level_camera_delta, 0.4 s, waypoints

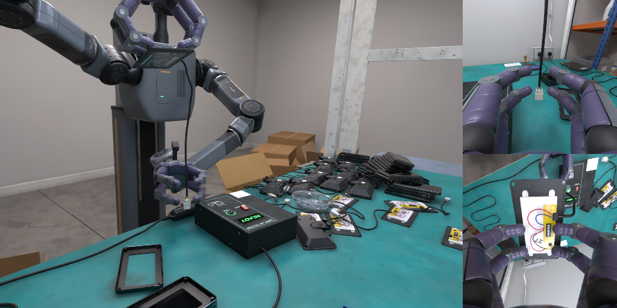R -128 -54 575, 13 98 -13, 86 -5 52, 43, tips 22 -32 156, 22 30 156, -22 30 156, -22 -32 156. L -99 244 671, 38 2 -92, -92 -2 -38, 30, tips 22 25 176, 22 -24 176, -22 -25 176, -22 24 176. Camera 374, 1 22 98, 100 -4 0

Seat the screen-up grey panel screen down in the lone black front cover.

R500500500500500500485t500510495i500488496m500487494r500513496 L500500500500500500488t500494500i500506500m500505500r500495500
